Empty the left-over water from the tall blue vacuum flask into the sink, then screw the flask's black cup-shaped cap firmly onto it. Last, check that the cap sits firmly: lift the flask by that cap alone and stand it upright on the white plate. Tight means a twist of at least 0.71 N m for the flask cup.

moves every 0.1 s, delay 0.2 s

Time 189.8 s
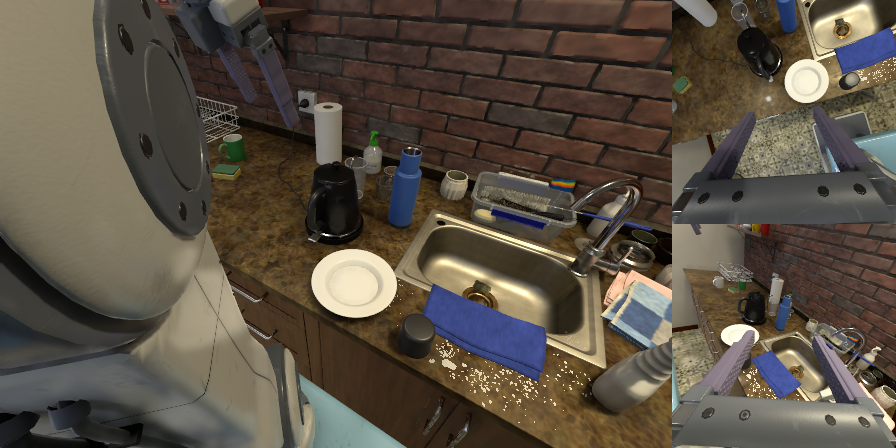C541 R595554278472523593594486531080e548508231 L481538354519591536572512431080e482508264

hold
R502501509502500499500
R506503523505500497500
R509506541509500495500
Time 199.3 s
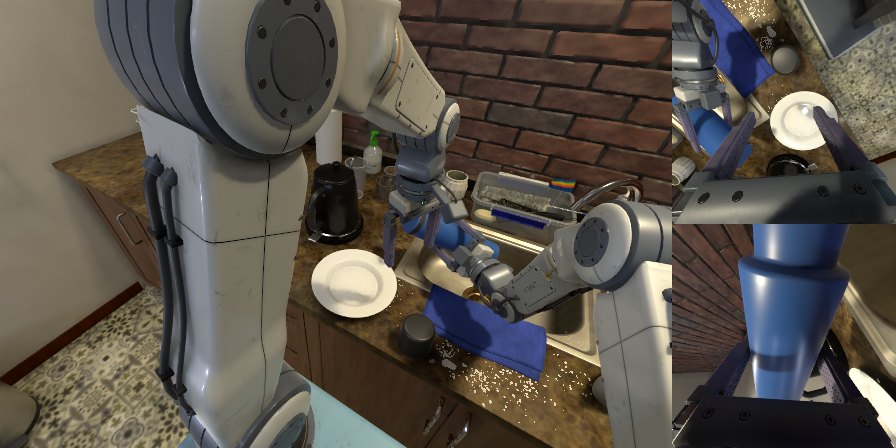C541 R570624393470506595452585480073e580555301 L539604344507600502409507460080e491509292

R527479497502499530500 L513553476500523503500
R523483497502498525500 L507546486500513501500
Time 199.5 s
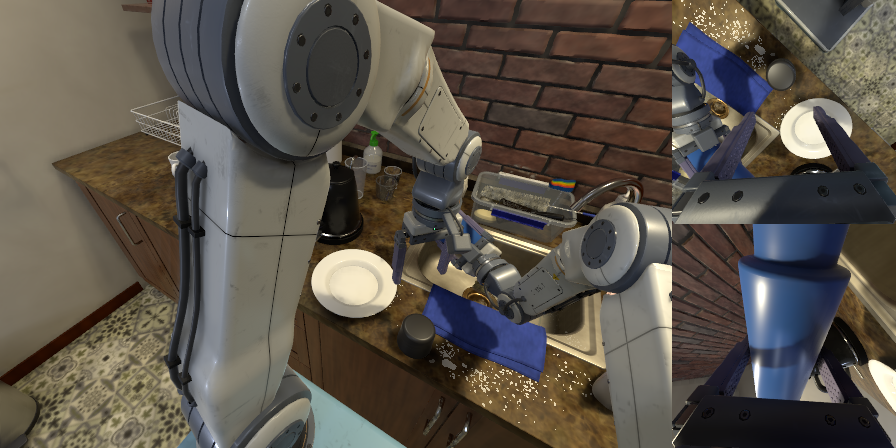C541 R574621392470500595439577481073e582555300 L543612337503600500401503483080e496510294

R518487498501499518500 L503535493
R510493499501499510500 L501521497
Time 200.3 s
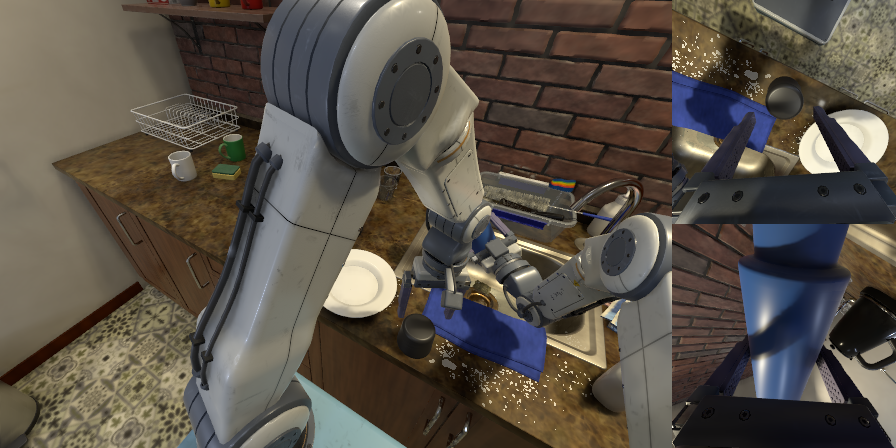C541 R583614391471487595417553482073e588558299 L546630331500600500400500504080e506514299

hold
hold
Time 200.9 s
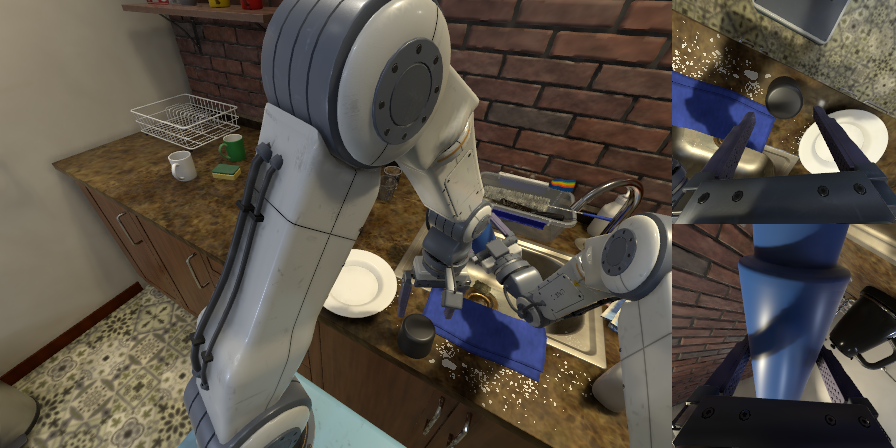C541 R583614391471487595417552481073e588558299 L546630331500600500400500504080e506514299

hold
hold
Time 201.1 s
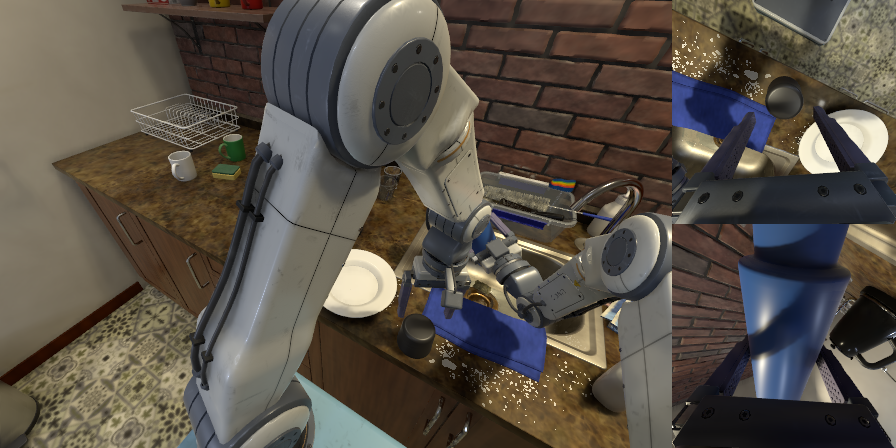C541 R583614391471487595417552481073e588558299 L546630331500600500400500504080e506514299

hold
hold
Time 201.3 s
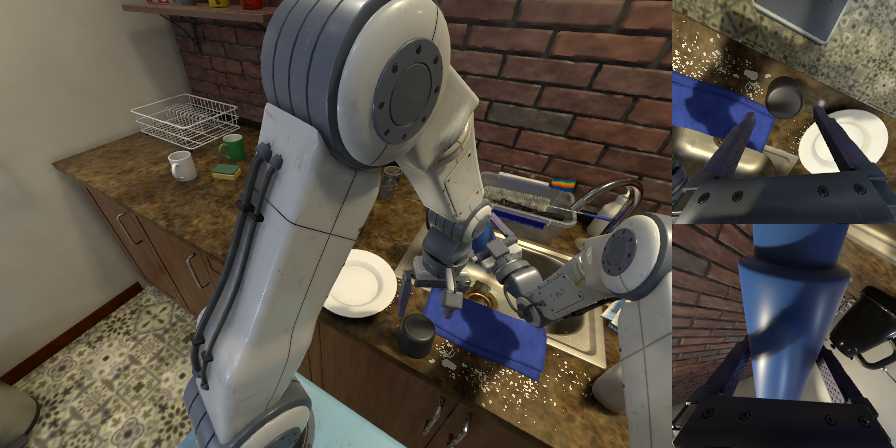C541 R583614391471487595417552481073e588558299 L546630331500600500400500504080e506514299

hold
hold
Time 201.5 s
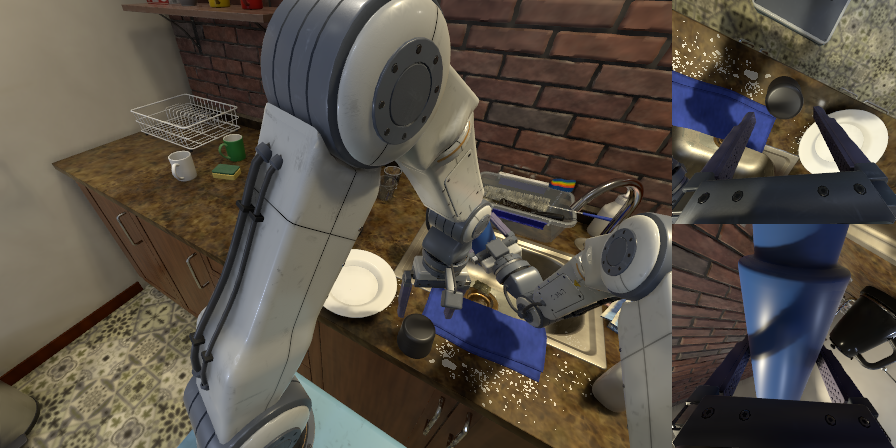C541 R583614391471487595417552481073e588558299 L546630331500600500400500504080e506514299

hold
hold
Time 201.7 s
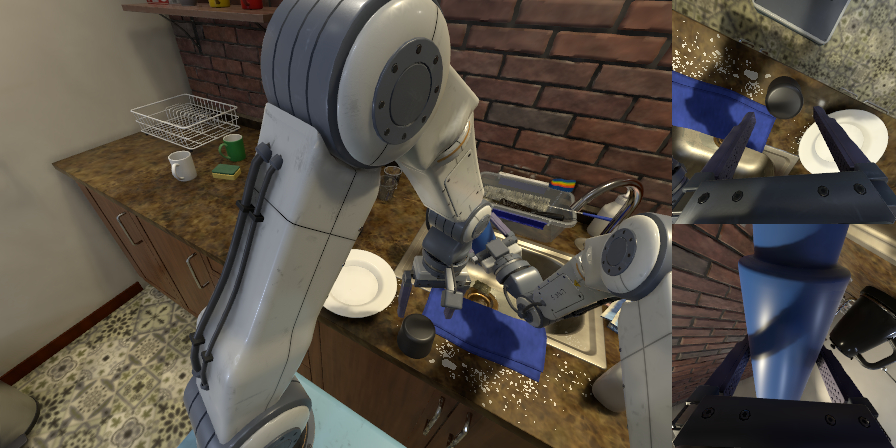C541 R583614391471487595417552481073e588558299 L546630331500600500400500504080e506514299

hold
hold
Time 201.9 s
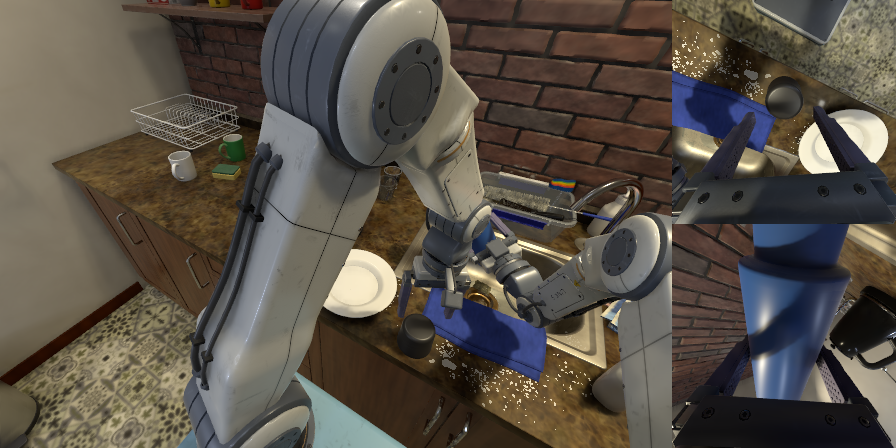C541 R583614391471487595417552481073e588558299 L546630331500600500400500504080e506514299

hold
hold
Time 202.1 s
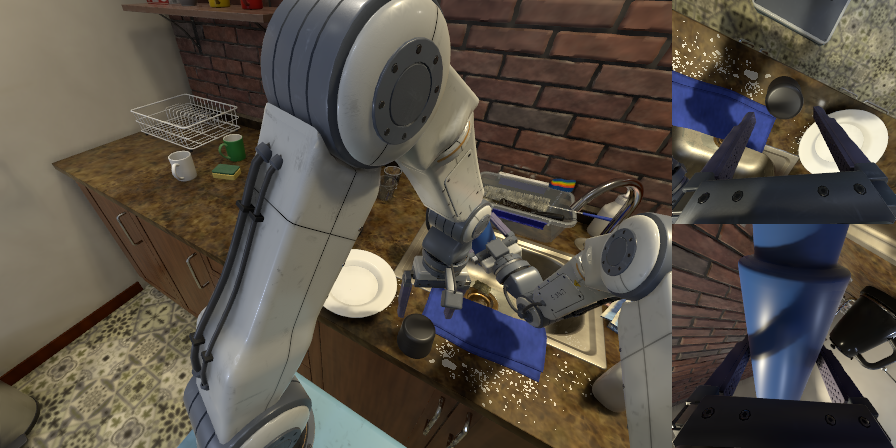C541 R583614391471487595417552481073e588558299 L546630331500600500400500504080e506514299

hold
hold
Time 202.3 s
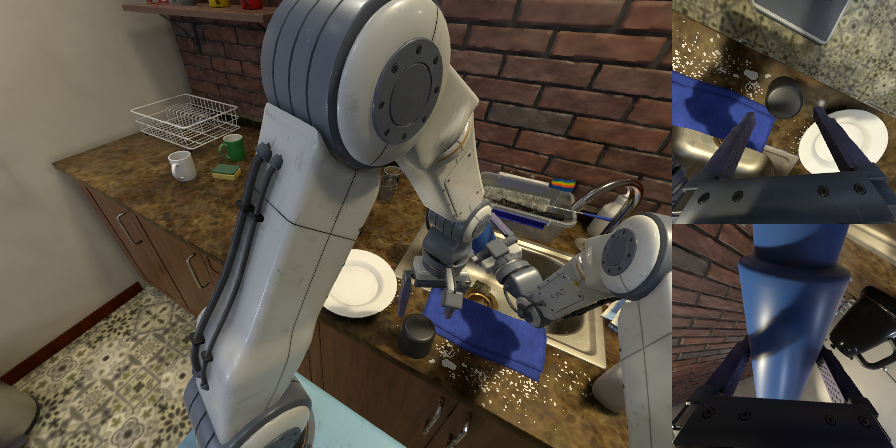C541 R583614391471487595417552481073e588558299 L546630331500600500400500504080e506514299

hold
hold
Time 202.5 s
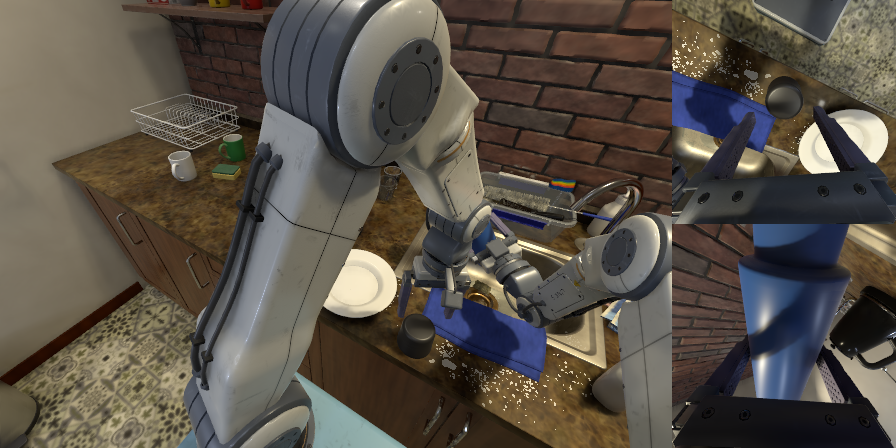C541 R583614391471487595417552481073e588558299 L546630331500600500400500504080e506514299

hold
hold
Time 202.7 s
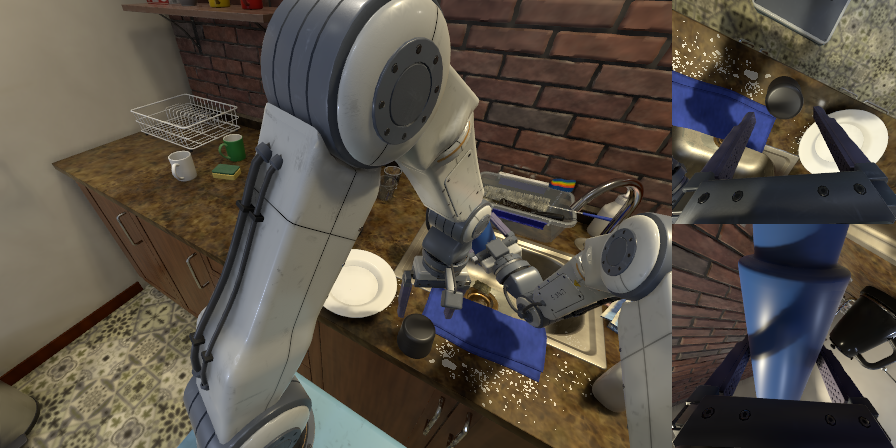C541 R583614391471487595417552481073e588558299 L546630331500600500400500504080e506514299

hold
hold
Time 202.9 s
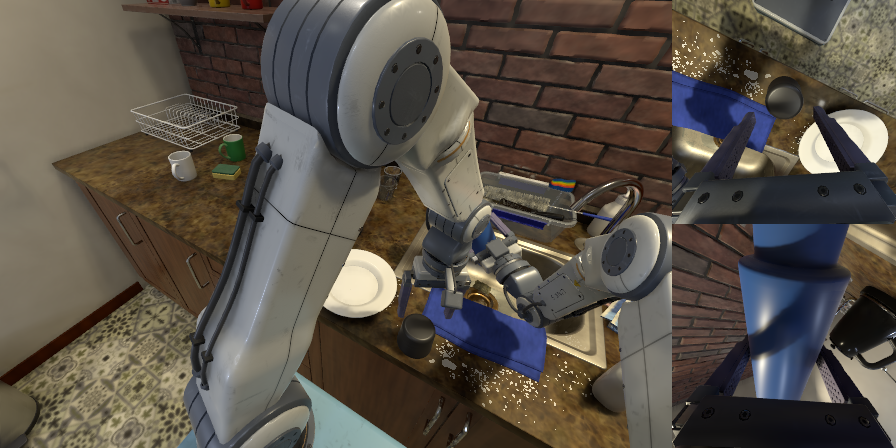C541 R583614391471487595417552481073e588558299 L546630331500600500400500504080e506514299

hold
hold
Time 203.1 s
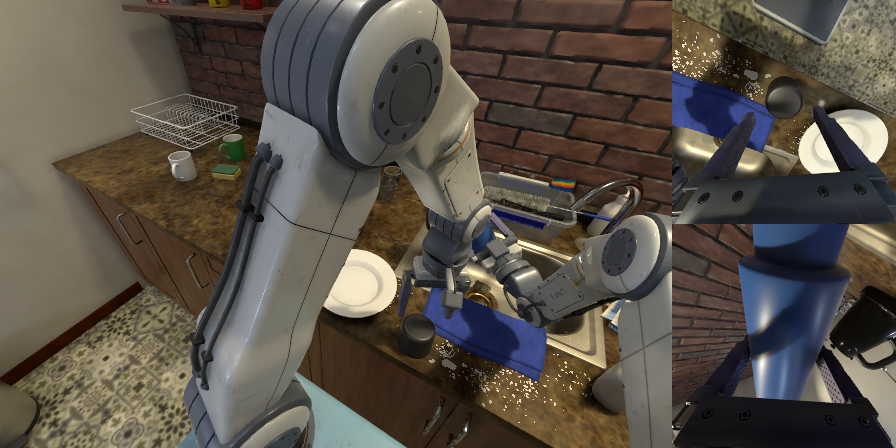C541 R583614391471487595417552481073e588558299 L546630331500600500400500504080e506514299

hold
hold
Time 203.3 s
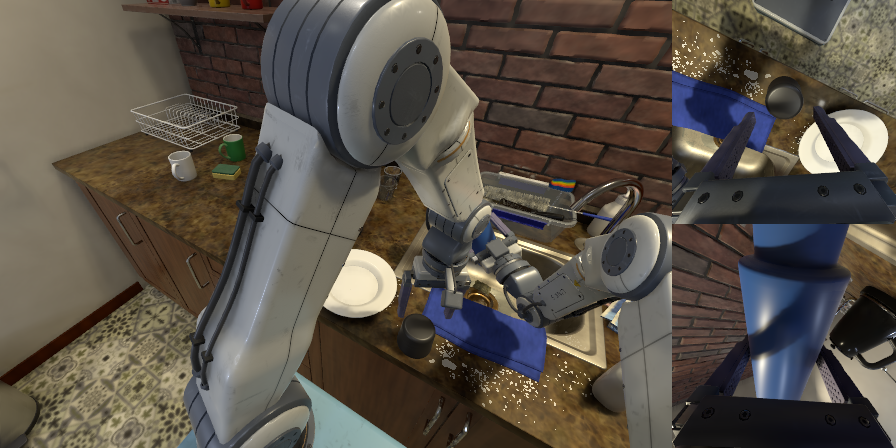C541 R583614391471487595417552481073e588558299 L546630331500600500400500504080e506514299

hold
hold
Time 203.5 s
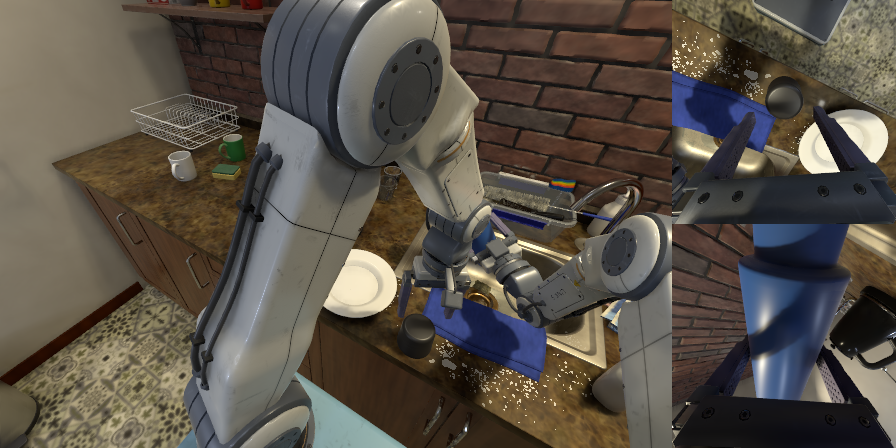C541 R583614391471487595417552481073e588558299 L546630331500600500400500504080e506514299

hold
hold
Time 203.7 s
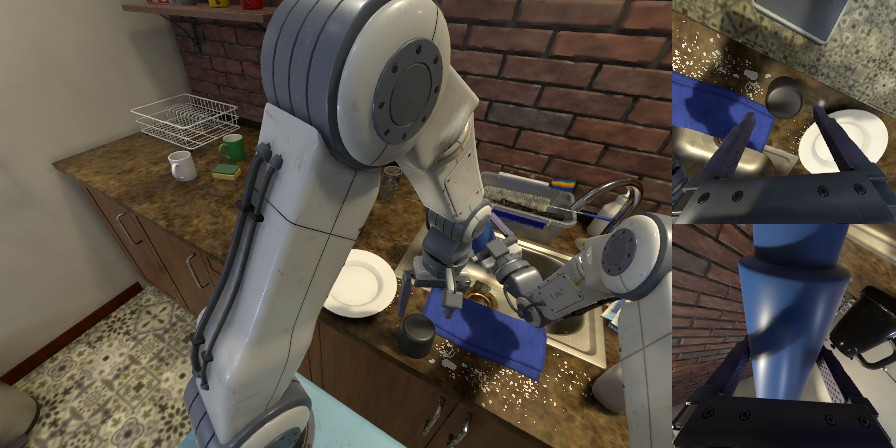C541 R583614391471487595417552481073e588558299 L546630331500600500400500504080e506514299

L499512500
L499525500
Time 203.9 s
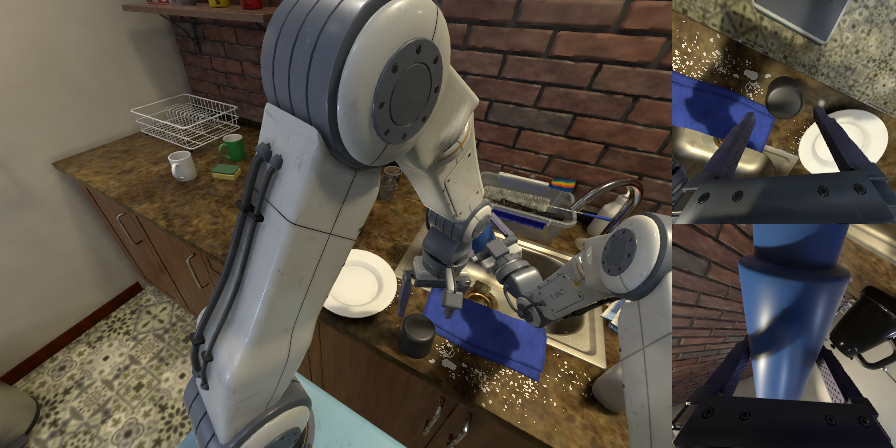C541 R583614391471487595417552481073e588558299 L546630331500600500400500504080e506514299

L499537499
L499541499
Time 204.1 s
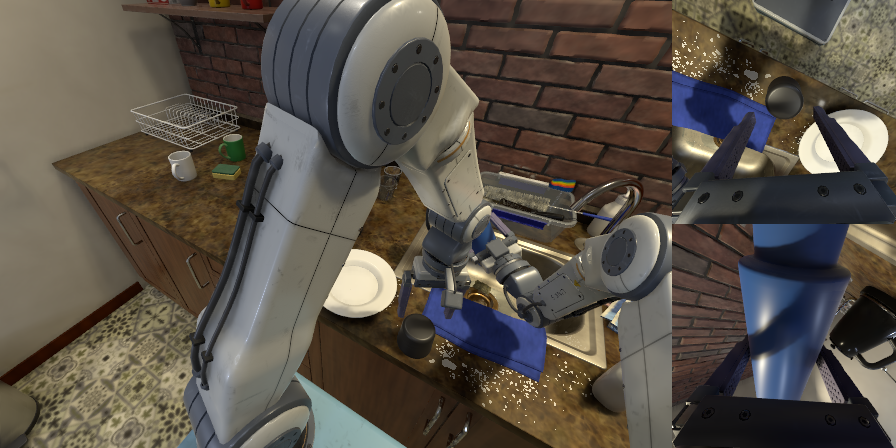C541 R583614391471487595417552481073e588558299 L546630331500600500400500504080e506514299

L500542499
L500541500
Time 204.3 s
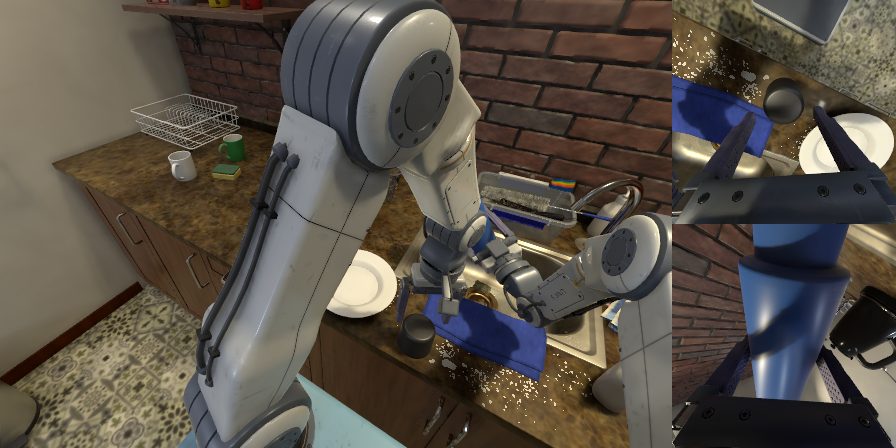C541 R583614391471487595417552481073e588558299 L546636331500600500400500504080e509516302

L500535500
L500528500
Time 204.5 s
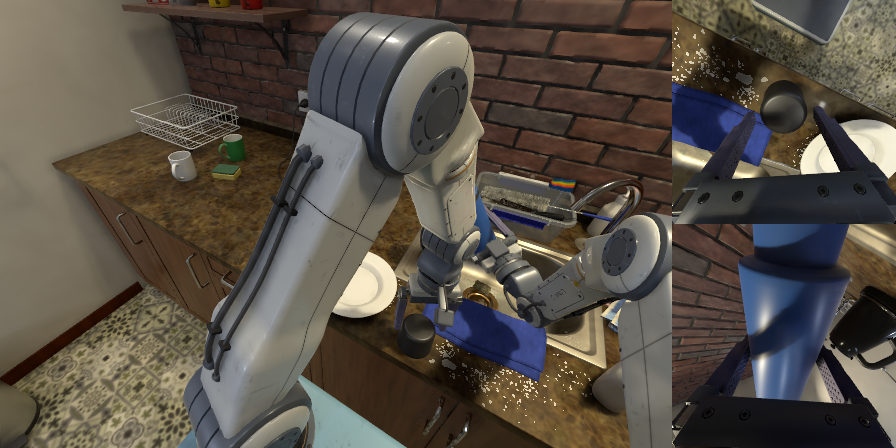C541 R583614391471487595417552481073e588558299 L546643331500600500400500504080e513519305

L500517500
hold
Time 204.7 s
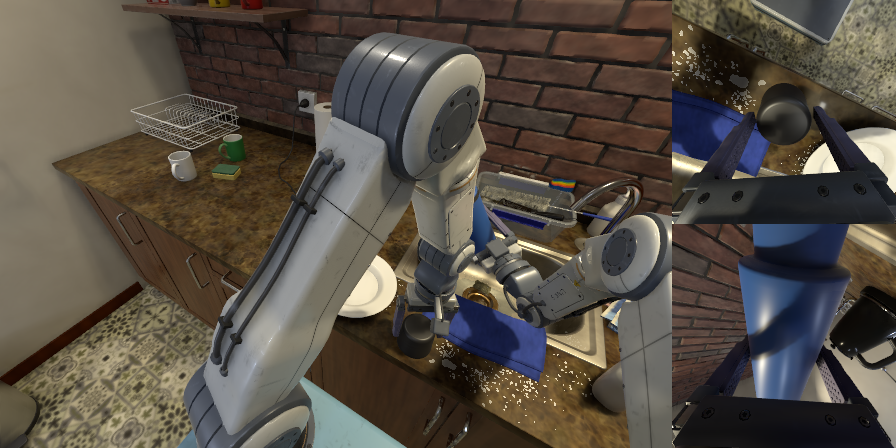C541 R583614391471487595417552481073e588558299 L546649331500600500400500504080e517522308

hold
hold
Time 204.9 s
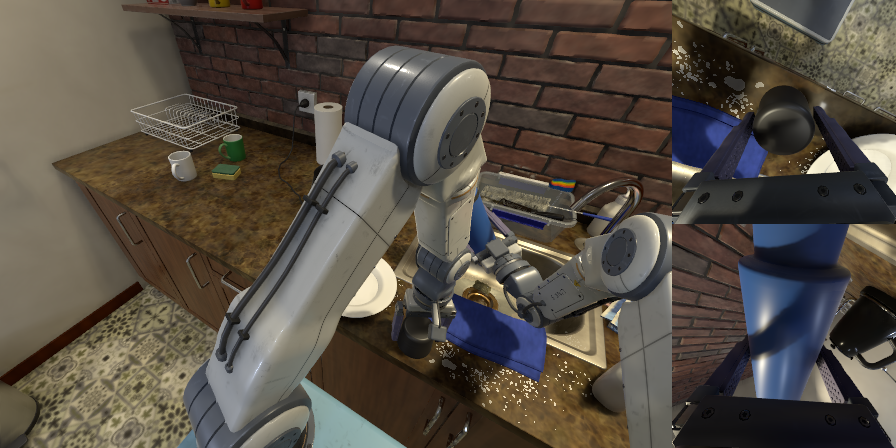C541 R583614391471487595417552481073e588558299 L546653331500600500400500504080e519524310

hold
L500500500500500500460
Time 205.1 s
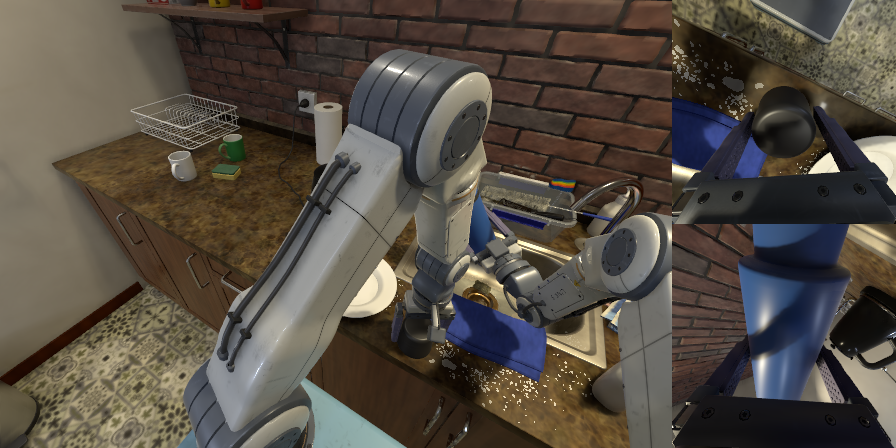C541 R583614391471487595417552481073e588558299 L546654331500600500400500504080e520525310

L500500500500500500460
L500500500500500500460
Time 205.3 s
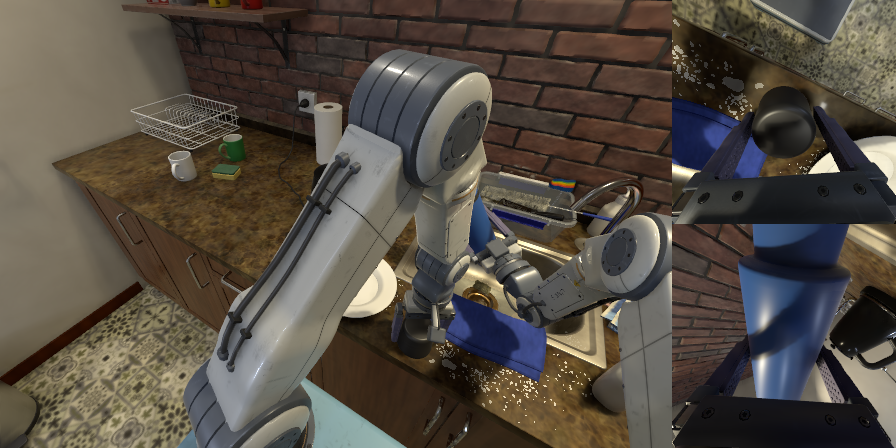C541 R583614391471487595417552481073e588558299 L546654331500600500400500504080e520525310

L500500500500500500490
L500500500500500500490
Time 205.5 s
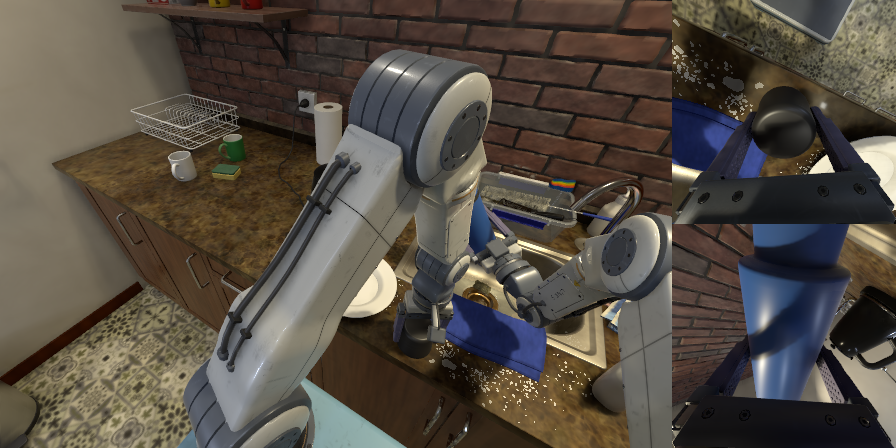C541 R583614391471487595417552481073e588558299 L546654331500600500400500504073e520525310

L500500500500500500490
hold
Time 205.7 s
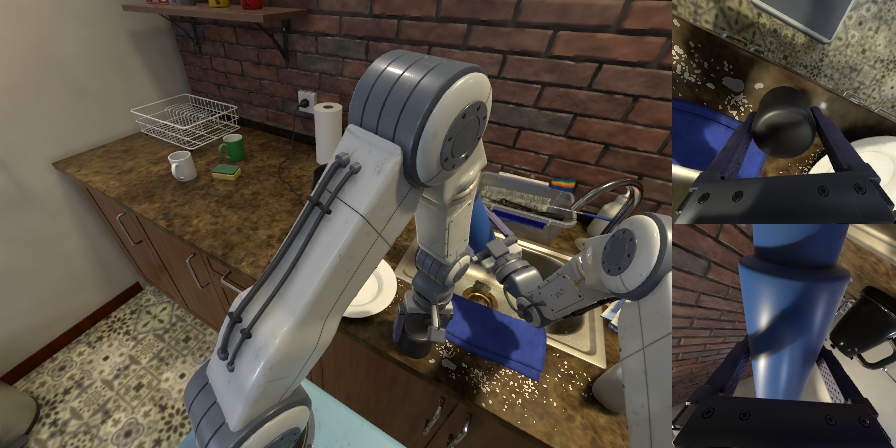C541 R583614391471487595417552481073e588558299 L546654331500600500400500504073e520525310

hold
hold
